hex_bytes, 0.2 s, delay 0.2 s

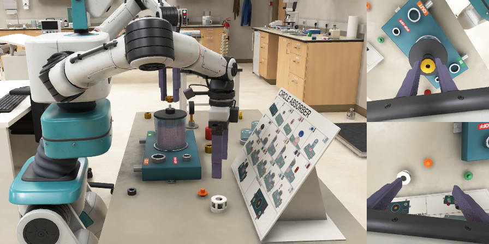R 94 408 958, -1 100 0, 22 0 98, 120. L -48 289 1239, 0 100 0, -89 0 46, 35. Base. Camera 506, 0 29 96, 100 1 0

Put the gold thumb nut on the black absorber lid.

8008008008008008000F37F5809853800800800CD4800800800
